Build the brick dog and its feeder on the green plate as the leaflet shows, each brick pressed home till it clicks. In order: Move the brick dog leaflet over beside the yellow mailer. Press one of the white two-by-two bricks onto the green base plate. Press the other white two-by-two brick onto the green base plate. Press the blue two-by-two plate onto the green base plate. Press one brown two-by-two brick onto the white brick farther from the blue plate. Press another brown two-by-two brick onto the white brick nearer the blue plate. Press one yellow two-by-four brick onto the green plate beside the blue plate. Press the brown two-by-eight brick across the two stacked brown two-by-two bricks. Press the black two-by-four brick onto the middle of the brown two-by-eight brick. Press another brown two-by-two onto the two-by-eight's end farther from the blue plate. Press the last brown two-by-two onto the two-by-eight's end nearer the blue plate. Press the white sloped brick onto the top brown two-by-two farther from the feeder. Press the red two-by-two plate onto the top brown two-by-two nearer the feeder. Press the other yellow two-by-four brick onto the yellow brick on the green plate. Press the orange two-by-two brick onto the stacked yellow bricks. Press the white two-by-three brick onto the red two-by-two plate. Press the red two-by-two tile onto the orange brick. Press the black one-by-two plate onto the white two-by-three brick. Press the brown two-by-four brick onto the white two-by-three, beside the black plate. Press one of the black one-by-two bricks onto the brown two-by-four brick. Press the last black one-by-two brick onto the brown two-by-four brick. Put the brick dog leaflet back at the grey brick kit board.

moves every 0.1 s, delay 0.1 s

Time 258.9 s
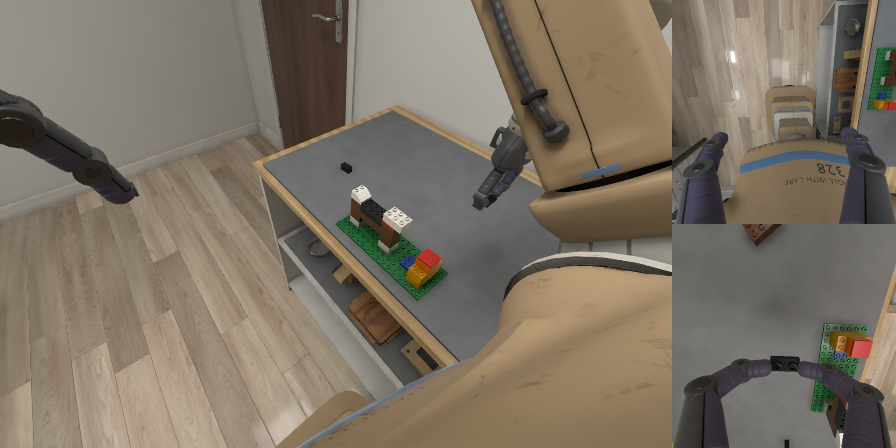C547 R570591344500600500423500437025t500479630i500521630e526494323 L450528270500600500578500562126t500575646i500426647e443470209 E462548

hold
R500499499
hold
hold
R500498499
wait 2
B502503500
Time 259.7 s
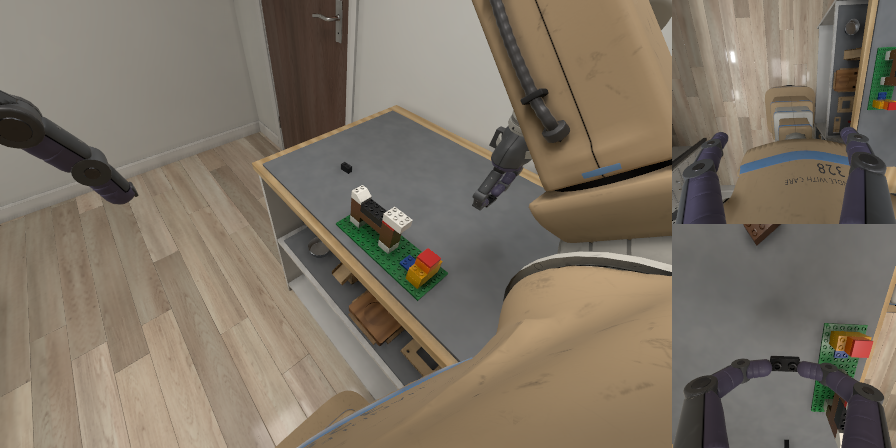C547 R571591344500600500423500437025t500479630i500521630e526494323 L450528270500600500578500562126t500575646i500426647e443470208 E462548

B507513500
B515526499
B522537499
B527546499
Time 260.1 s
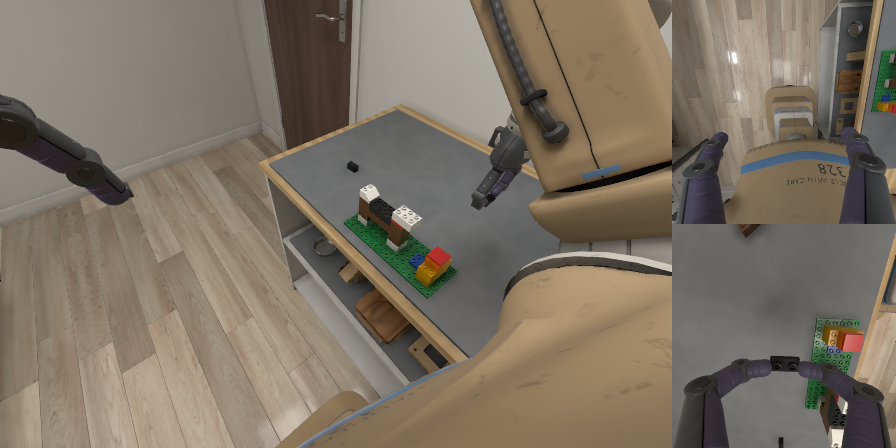C548 R569591344500600500423500437025t500479630i500521630e526494323 L449528269500600500578500562126t500575646i500426647e443470208 E462548

B528548499
B528547499
B524541500
B518532500
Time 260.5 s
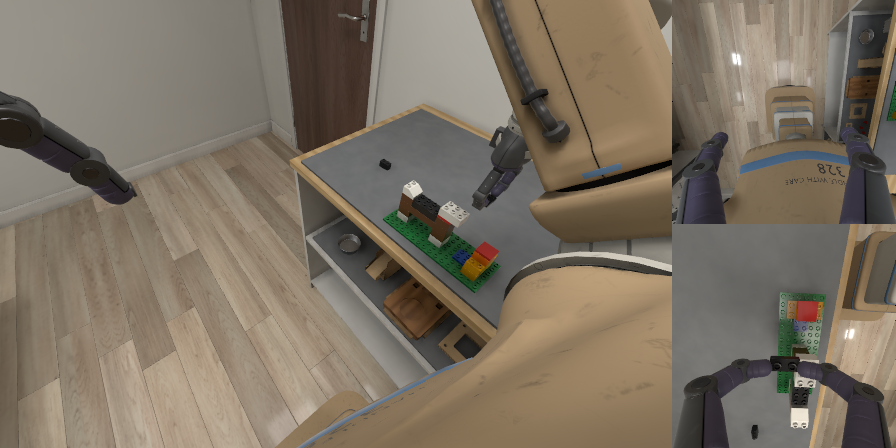C547 R571591344500600500423500437025t500479630i500521630e527494323 L450529270500600500578500562126t500575646i500426647e444470209 E462548

B510518500
hold
hold
hold
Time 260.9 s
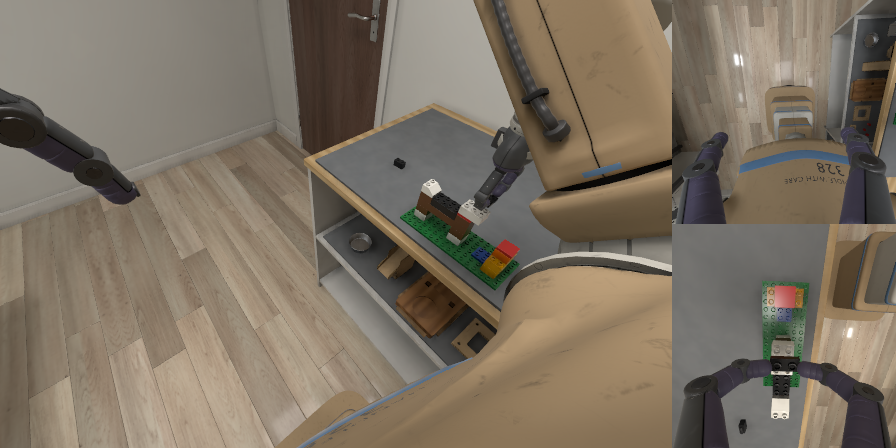C547 R571591344500600500423500437025t500479630i500521630e527494323 L450528269500600500578500562126t500575646i500426647e443470208 E462548

hold
R497498499500500500500
hold
R500498498
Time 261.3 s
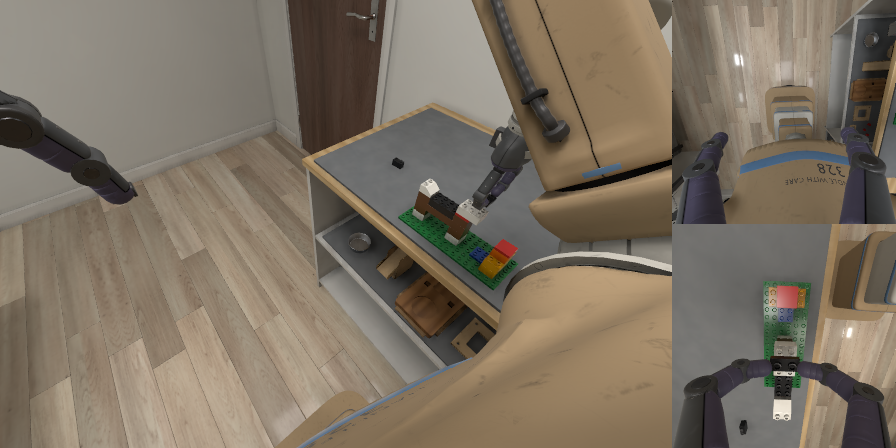C547 R571591344500600500423500437025t500479630i500521630e527494323 L450528270500600500578500562126t500575646i500426647e443470209 E462548

hold
hold
hold
R499504498
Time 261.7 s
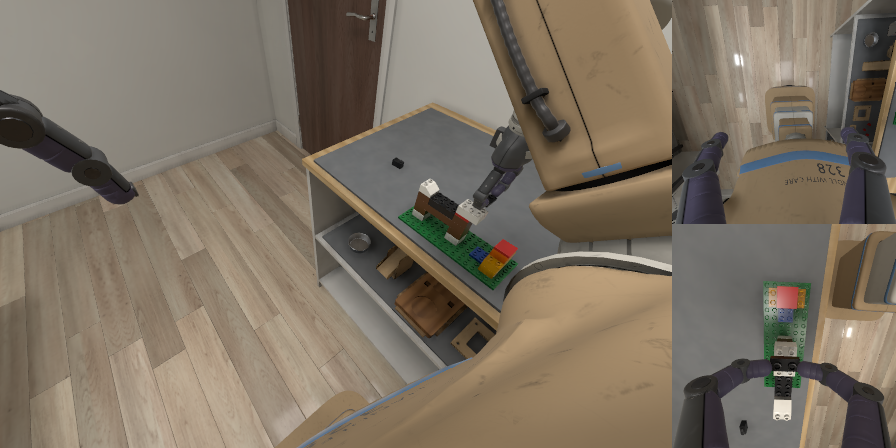C547 R570591344500600500423500437025t500479630i500521630e526494323 L450528270500600500578500562126t500575646i500426647e443470208 E462548

R499510498
R500512499501501501500
R500510498
R499507498500500500500
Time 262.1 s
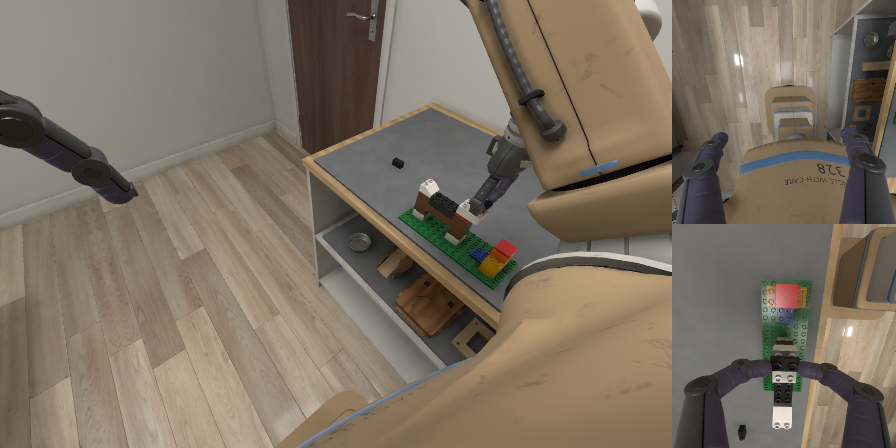C547 R570595344499600501422500437025t500479630i500521630e527496325 L450528270500600500578500562126t500575646i500426647e443470208 E462548

R499504498
R500501499
R500501499
hold
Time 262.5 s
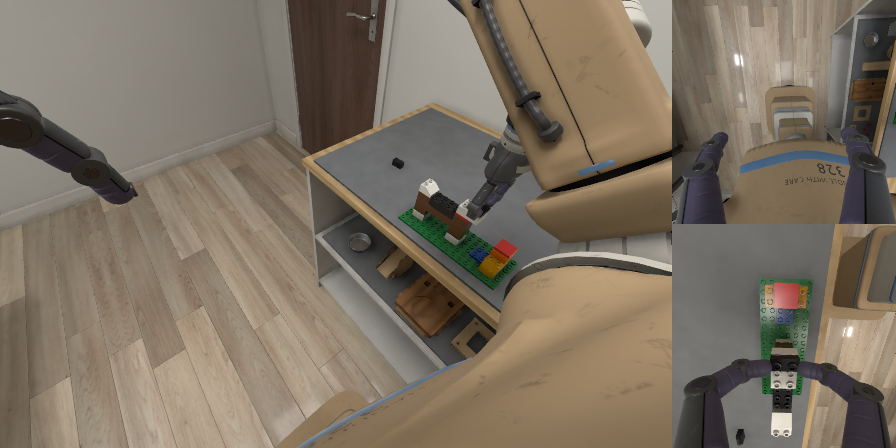C547 R570598344499600500422500437025t500479630i500521630e527498327 L450528270500600500578500562126t500575646i500426647e443470208 E462548

hold
R500501498
R500503499
R500504499
R500504499
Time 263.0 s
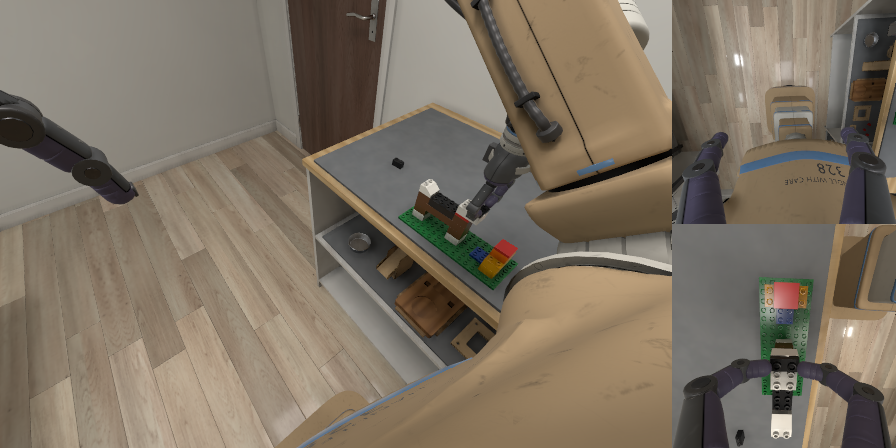C547 R570599344499600500422500437026t500479629i500521630e527499327 L450528270500600500578500562126t500575646i500426647e443470209 E462548

hold
hold
R500501499
R500499498
hold
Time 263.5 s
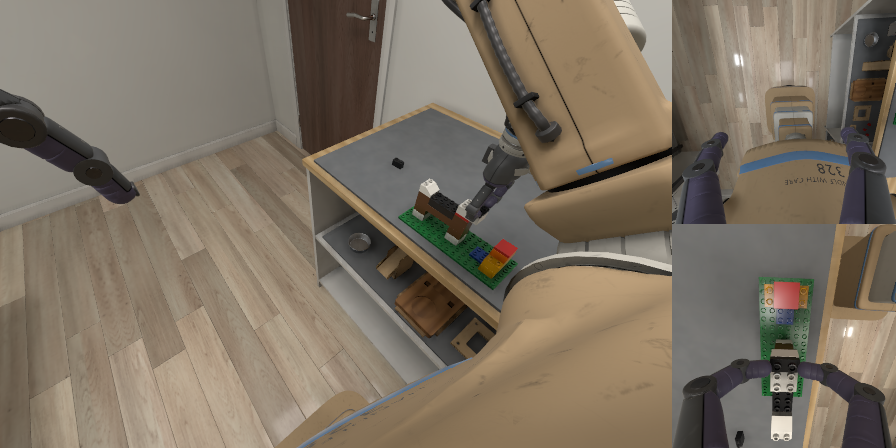C547 R570599345499600500422500437026t500479629i500522629e527499328 L450529270500600500578500562126t500575646i500426647e443470209 E462548

hold
R500499498
hold
Rt500506499i500490497
Rt500501503i500495503
Rt500485515i500515516
Rt500460519i500539519
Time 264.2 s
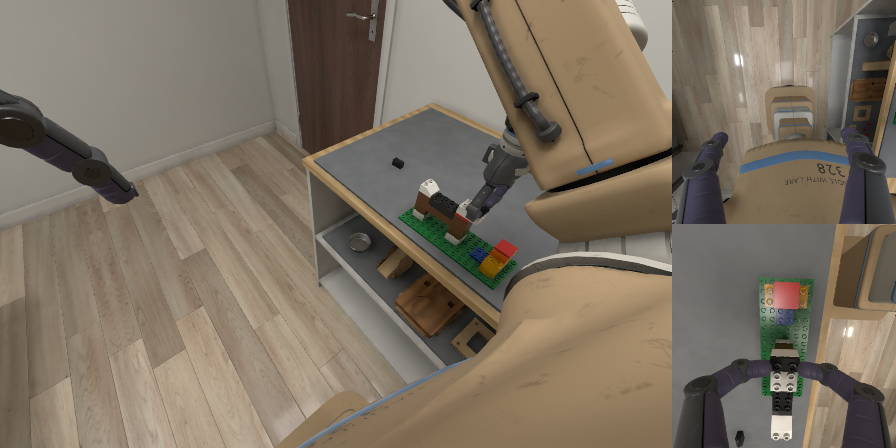C547 R570598344499600500422500437025t500479630i500521630e527499327 L450528270500600500578500562126t500575646i500426647e443470209 E462548

Rt500453513i500549513
Ri500535503
Rt500483498
Rt500491498i500508498
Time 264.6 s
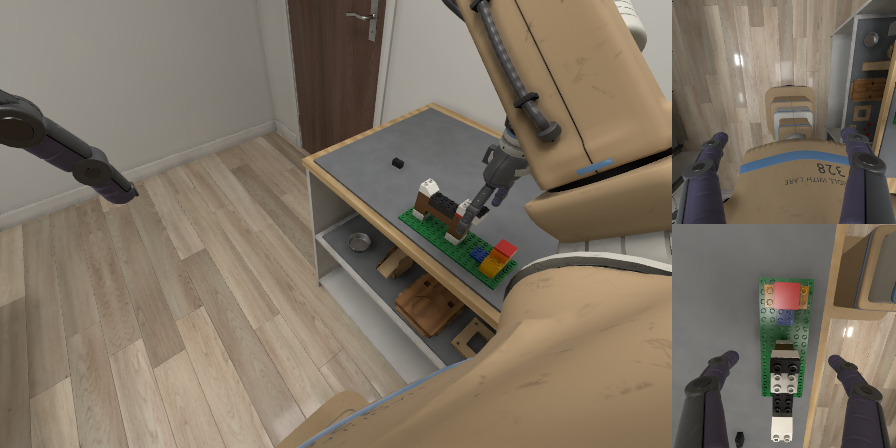C548 R570599344499600500422500437115t500434648i500566649e527499327 L450528270500600500578500562126t500575646i500426647e443470208 E462548

hold
Rt500496499
R501498499t500505500i500495500
R504494498500499500500t500513500i500488500
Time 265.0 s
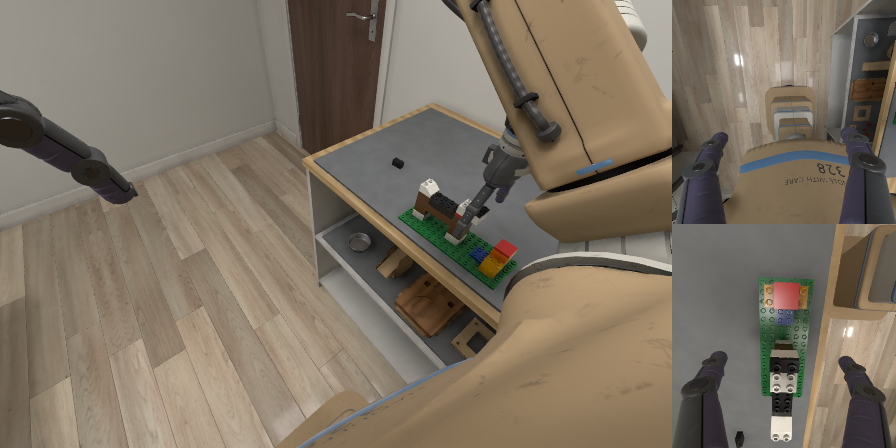C547 R570599344499600500422500437126t500425646i500573647e527499327 L450528270500600500578500562126t500575646i500426647e443470208 E462548

R509490495500498500500
R523492491500494500500t500510499i500490499
R538497486500490500500t500507500i500489500
R550499483500488500500t500506500i500489500
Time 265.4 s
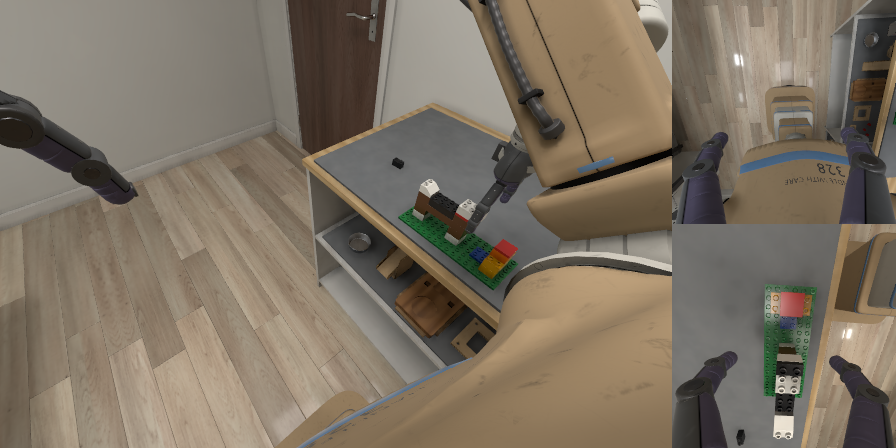C547 R578596342499600500426500432103t500440646i500559647e535498330 L450528270500600500578500562126t500575646i500426647e443470209 E462548

R554498481500487500500t500505500i500490500
R555498480500486499500t500506500i500496500
R555498480501486499500t500507500i500497500e551503503
R555499480500486499500t500498500i500496500e552504499
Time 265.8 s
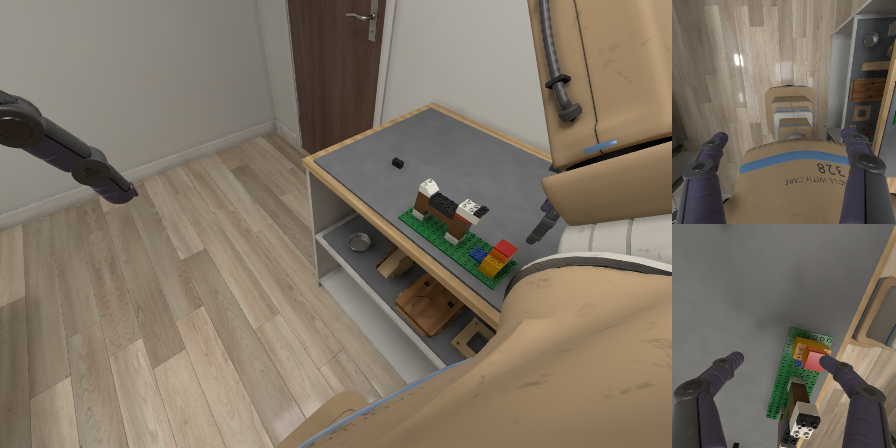C547 R597597335499600500439499421087t500446646i500549647e551499333 L450528270500600500578500562126t500575646i500426647e443470208 E462548

R555500480500486499500t500501501i500489500
R556501480500487499500t500502500i500499500
R556503480500487499500t500502500i500501500
R554508481501486499500t500504499i500505500
